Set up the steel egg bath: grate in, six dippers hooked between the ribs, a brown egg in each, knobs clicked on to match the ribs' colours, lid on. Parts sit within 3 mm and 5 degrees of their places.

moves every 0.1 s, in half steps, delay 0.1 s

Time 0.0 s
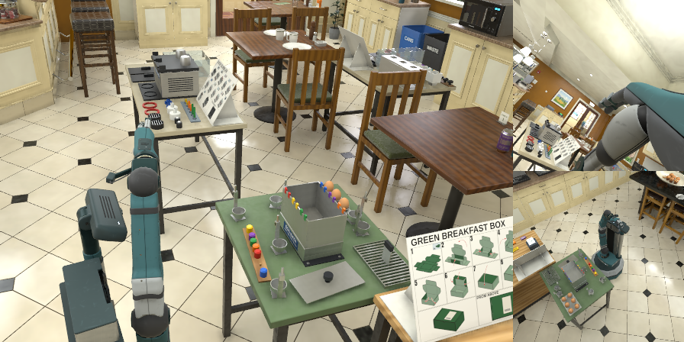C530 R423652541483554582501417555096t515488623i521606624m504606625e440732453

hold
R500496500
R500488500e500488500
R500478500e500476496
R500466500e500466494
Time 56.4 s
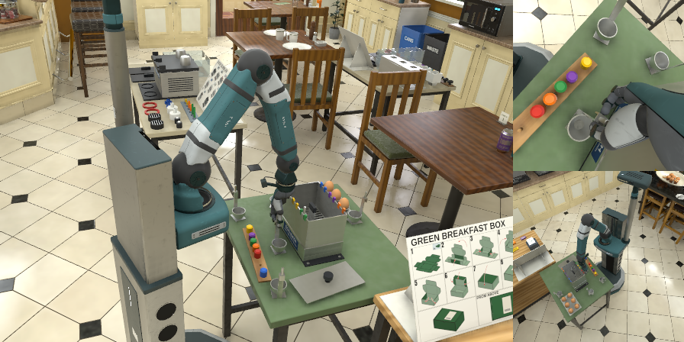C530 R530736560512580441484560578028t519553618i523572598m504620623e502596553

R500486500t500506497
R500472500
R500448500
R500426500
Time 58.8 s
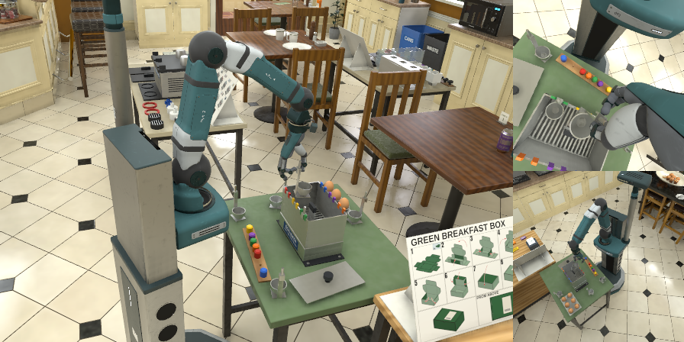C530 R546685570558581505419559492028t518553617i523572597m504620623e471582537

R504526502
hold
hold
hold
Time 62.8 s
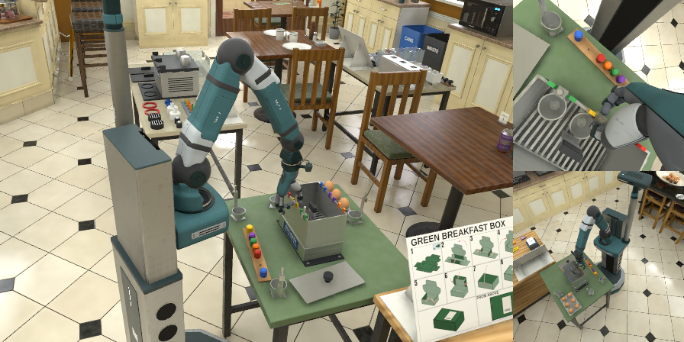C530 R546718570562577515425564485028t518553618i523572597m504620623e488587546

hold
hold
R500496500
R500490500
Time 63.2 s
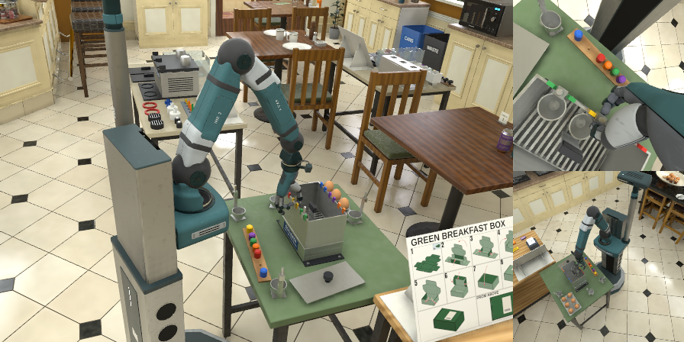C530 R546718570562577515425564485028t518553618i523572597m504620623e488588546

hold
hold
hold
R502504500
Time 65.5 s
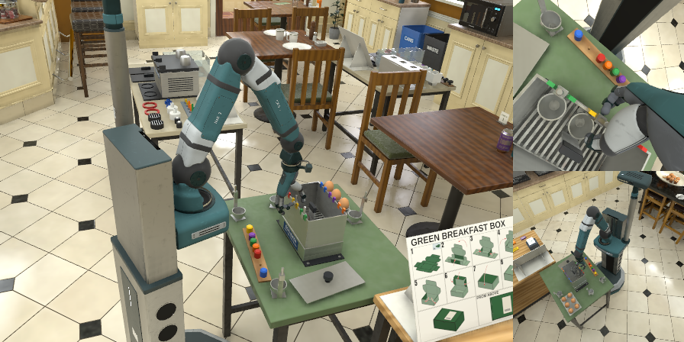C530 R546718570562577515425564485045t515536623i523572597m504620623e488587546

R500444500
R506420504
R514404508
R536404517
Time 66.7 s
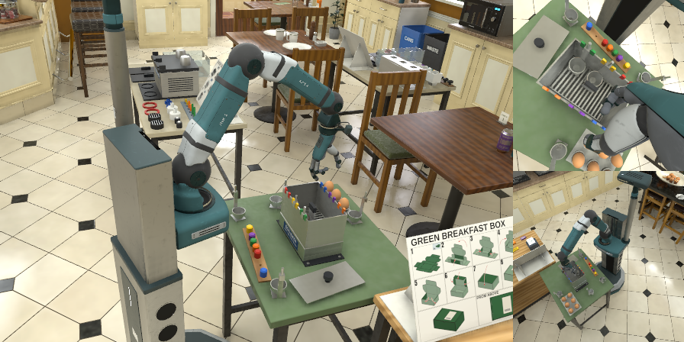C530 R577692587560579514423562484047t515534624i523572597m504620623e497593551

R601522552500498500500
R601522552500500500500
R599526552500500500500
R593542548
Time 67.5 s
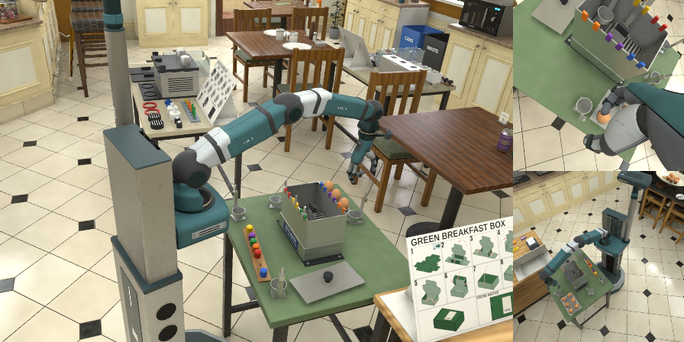C530 R614708607558580513422560482047t515534624i523572597m504620623e528634567

R506560504
R502532500
hold
R500502500500500500500
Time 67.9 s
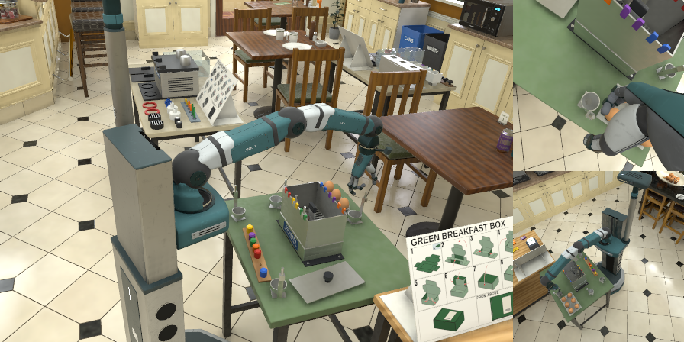C530 R617721608559580513422560482047t515534624i523572597m504620623e531643569

hold
R500502500
R500514500
R500530500
R500544500
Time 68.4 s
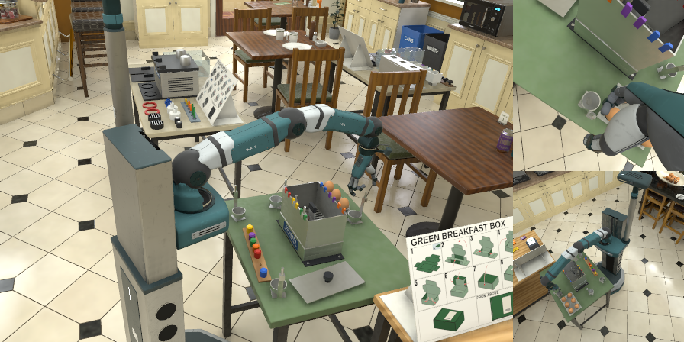C530 R617722608559580513422560482047t515534624i523572597m504620623e531644569

R500548500
R500546498
R500540498
R502530500
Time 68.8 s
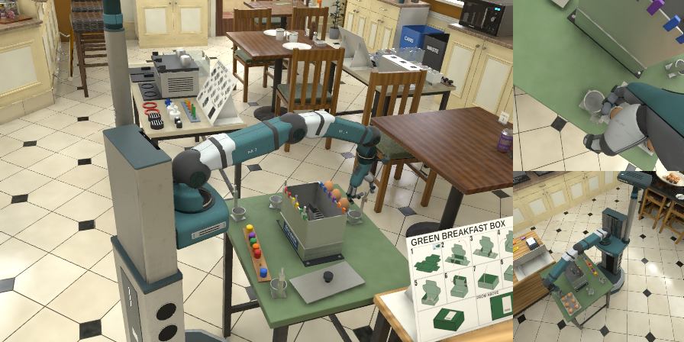C530 R617731608559580513422560482047t515534624i523572597m504620623e532649569

R504522502
hold
R500504500
hold
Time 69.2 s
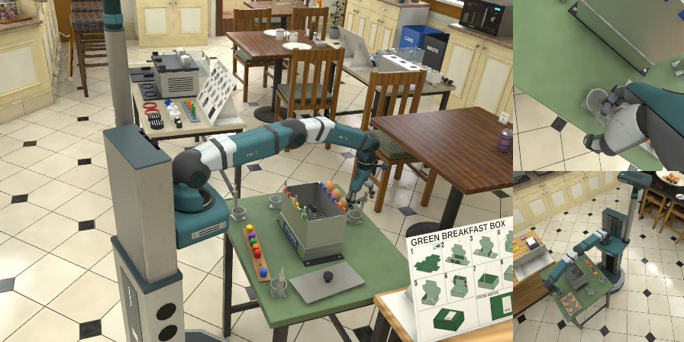C530 R617736608559580513422560482047t515534624i523572597m504620623e533653570

hold
Rt500507499
Rt501508498
Rt501508497
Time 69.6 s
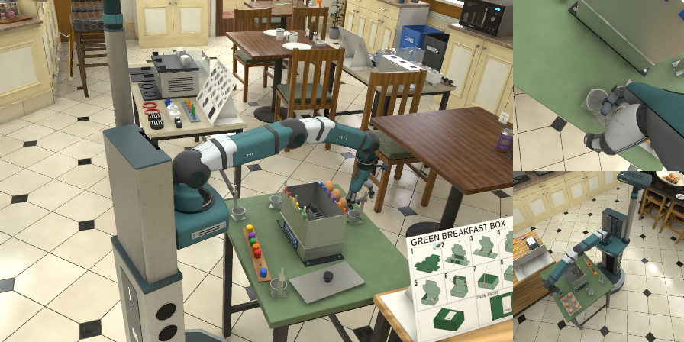C530 R617736608559580513422560482045t515535624i523572597m504620623e533653569

Rt501508497
Rt501508497
Rt501508497
Rt502508496
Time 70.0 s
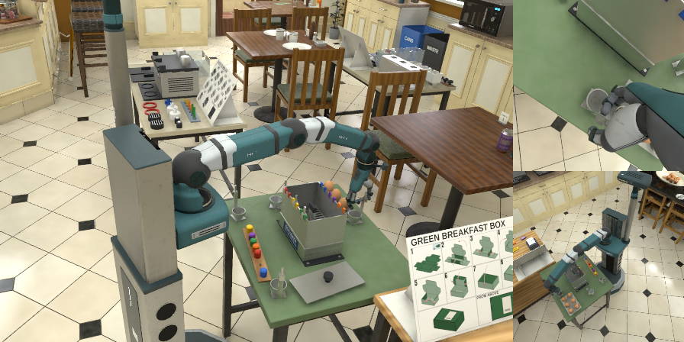C530 R617736608559580513422560482034t517547620i523572597m504620623e533653569

Rt502508496
Rt502507496
Rt502507496
Rt501507496i500499500
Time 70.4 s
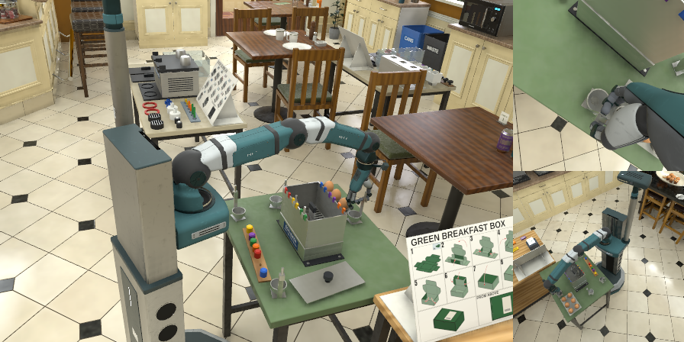C530 R617736608559580513422560482028t518553617i523573597m504620623e533653569

hold
R500498500
R500490500
R500476500
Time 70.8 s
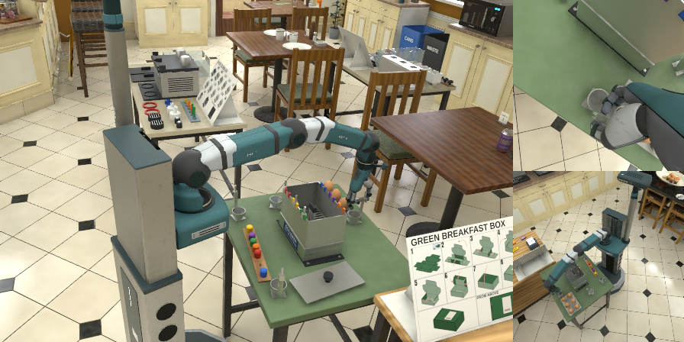C530 R617736608559580513422560482028t519554617i523573597m504620623e533653569

R500454500
R500432498
R498412498
R496402496
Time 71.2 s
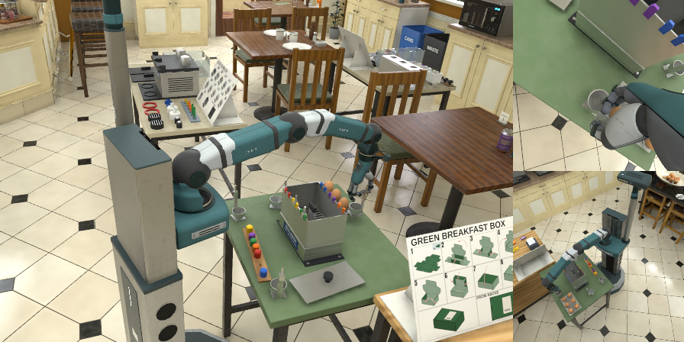C530 R617727608559580513422560483027t519554617i523573597m504620623e532648569

R488398492
R478400485
R461406475
R449416467500500500500
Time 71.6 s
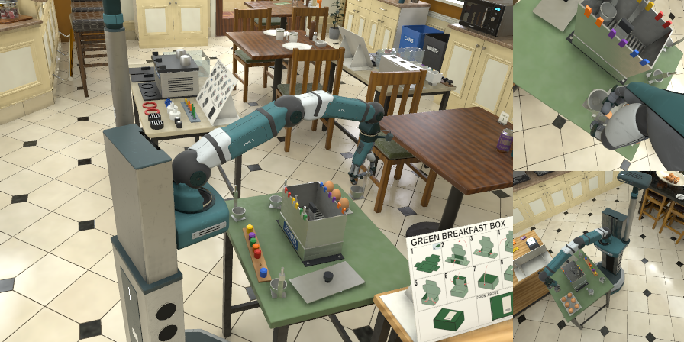C530 R614704606559580513422560483027t519554617i523573597m504620623e528633567

R437430457
R429442452
R423452448
R419458446
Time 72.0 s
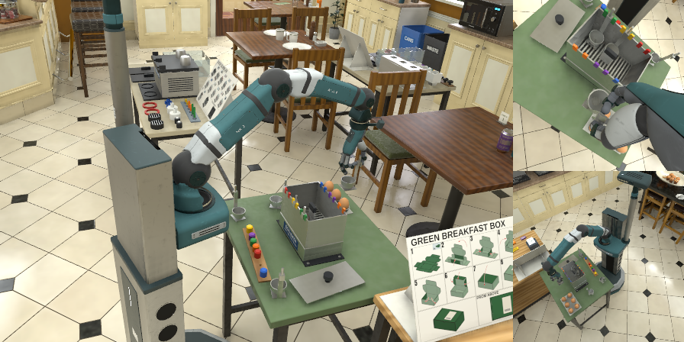C530 R601690597560579514423561483027t519554617i523573597m504620623e516611560

R417462446
R419466446500500500500
R427486450
R439510459
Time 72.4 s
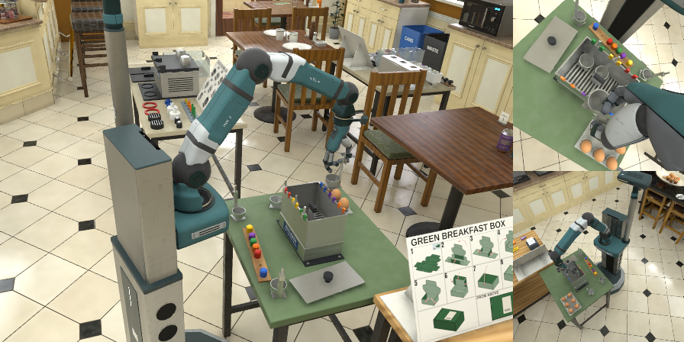C530 R584683585560578514423562483027t519554617i523573597m504620623e501595551

R463530477
R486538490
R498526498
hold
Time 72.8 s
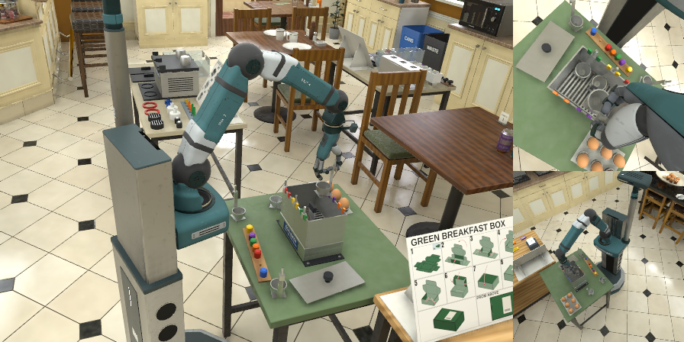C530 R577689581560579514423561483027t519554617i523573597m504620623e495591547

R500500500
hold
R500502500
R502510500500496502500
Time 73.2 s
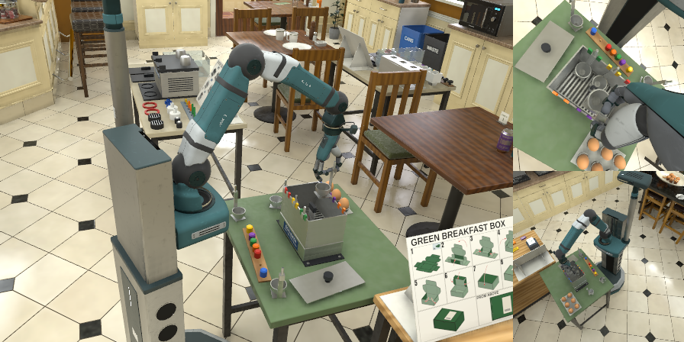C530 R577689581560579514423561483027t519554617i523573597m504620623e496591548

R504522498498494502500
R506542500498494502500
R506558502
R506566502500500500500
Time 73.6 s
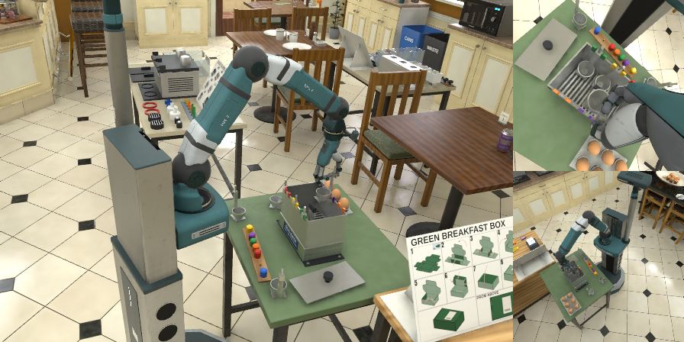C530 R578696581558580515423560480027t519554617i523573597m504620623e498593549

R506564504
R504556502
R502548502
R500540500
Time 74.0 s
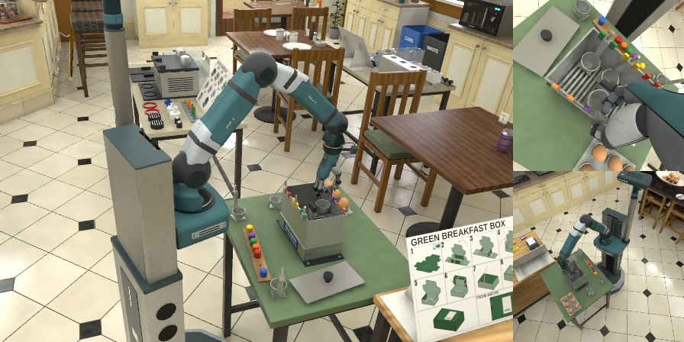C530 R579707582558580515423560480027t519554617i523573597m504620623e504597552

R498534500
R498530500
R498526500
hold
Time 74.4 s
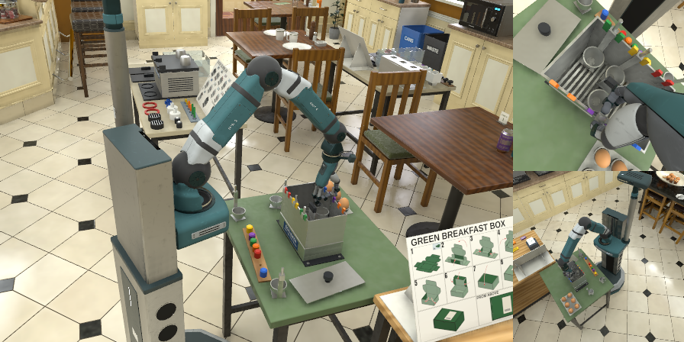C530 R579715582558580515423560480027t519554617i523573597m504620623e508600553

R500504500
hold
hold
R500502500
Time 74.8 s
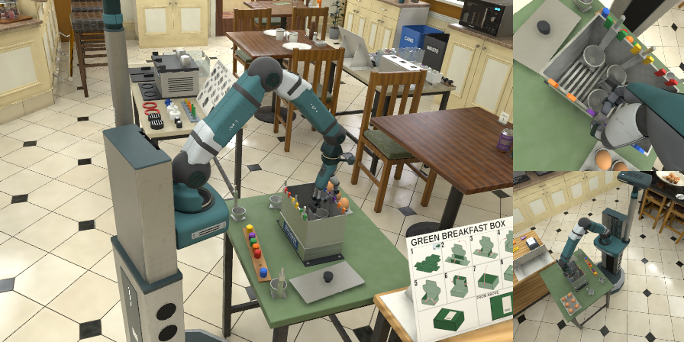C530 R579717582558580515423560480027t519554617i523573597m504620623e509601554

R500504500
R500504498
hold
hold
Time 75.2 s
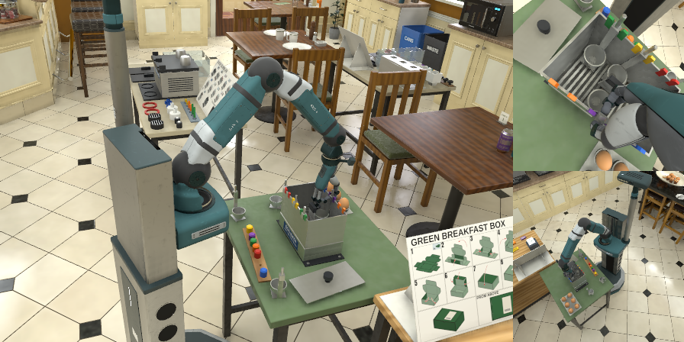C530 R579718582558580515423560480027t519554617i523573597m504620623e509601554

R498500500
Rt498492504i500499500
Rt500492504
Rt500492504
Rt500493503i500501500
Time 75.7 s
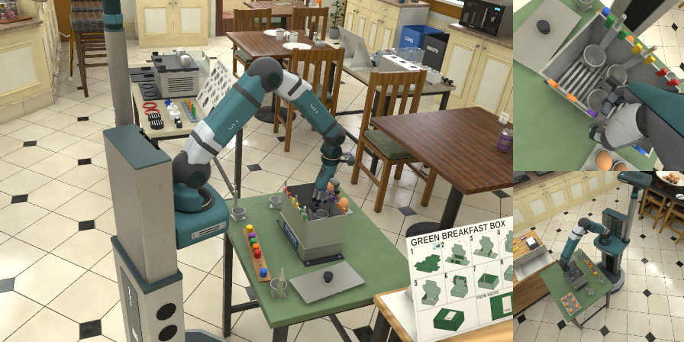C530 R579718582558580515423560480033t518548620i523573597m504620623e509601554

Rt499494502
Rt498495501
Rt498496501
Rt499496501
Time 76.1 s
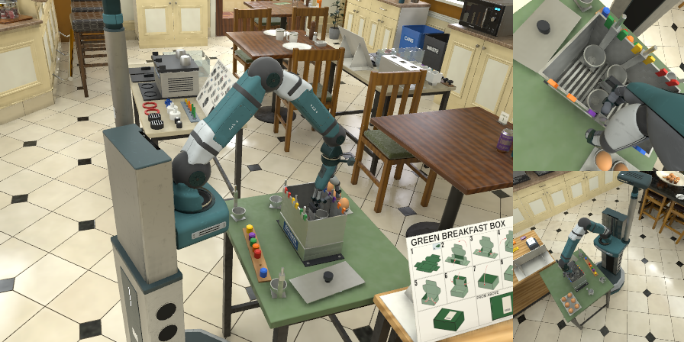C530 R579718582558580515423560480040t517541623i523574597m504620623e509601554

Rt499496501
hold
Rt500497500
Rt500498500
Rt500499500
Rt499498501
R498492500
R496482500
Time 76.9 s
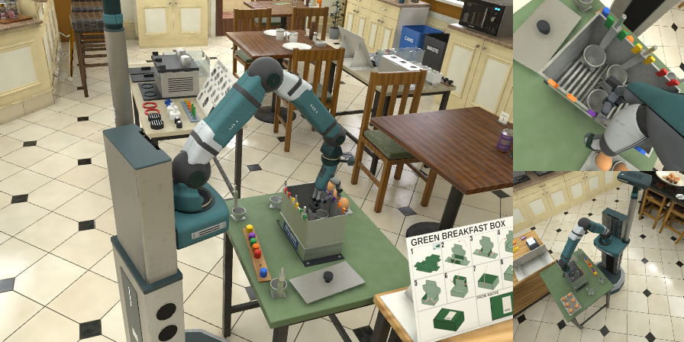C530 R579718582558580515423560480046t516535624i523574597m504620623e509601554

R496462500
R496442502
R488424514500506500500
R475420531500514500500
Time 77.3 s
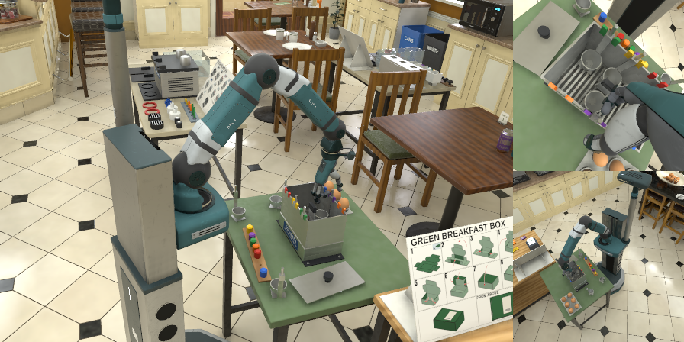C530 R578711582558580515423560480048t515534624i523574597m504620623e505598552

R453442557500524500500
R436472578500534500500
R426494588500538500500
R424502590500540502500
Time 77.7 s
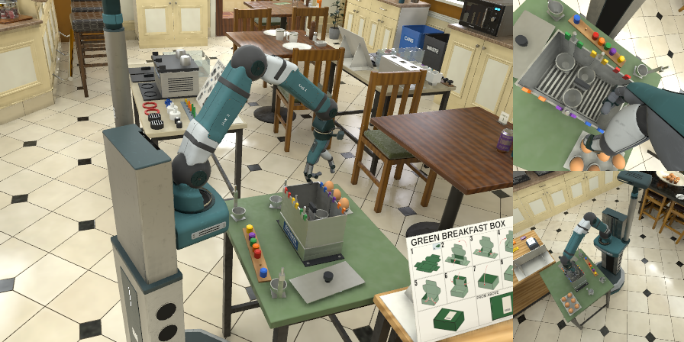C530 R569699592560580506421561493048t515534624i523574597m504620623e496593554

R424506590500540502500
R426510590500540500500
R432526586500538500500
R438548575500534500500
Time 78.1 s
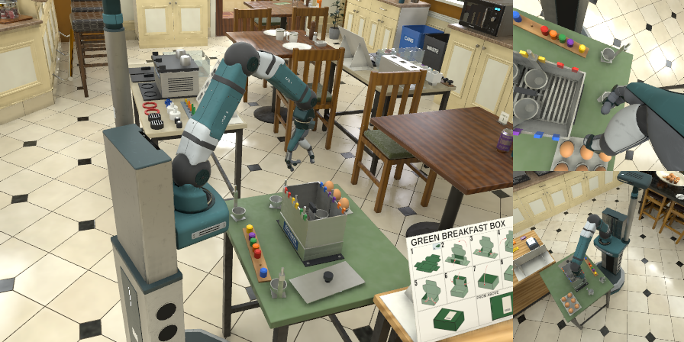C530 R553699610559580488422560516048t515534624i523574597m504620623e491594562

R455574555500526500500
R473590535500516500500
R488582514
R496562504
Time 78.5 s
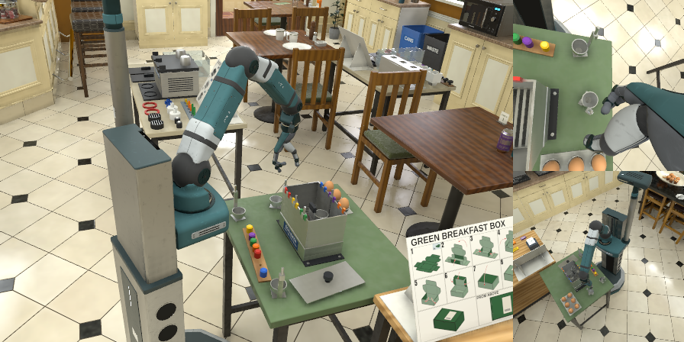C530 R543713621555580477426560531048t515534624i523574597m504620623e493600573

R498534500
hold
hold
hold
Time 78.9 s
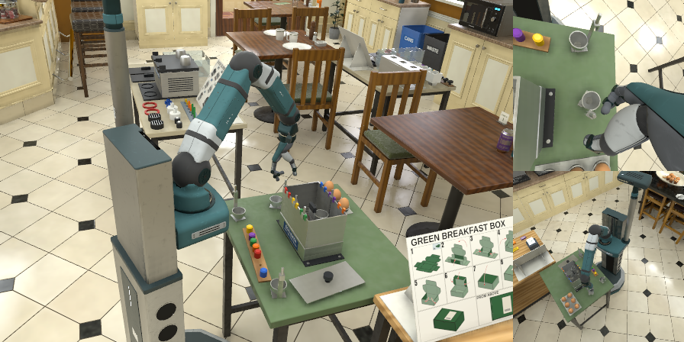C530 R543721622555580476426560531048t515534624i523574597m504620623e495604576

R500516498
R500532498
R502544500
R502546500
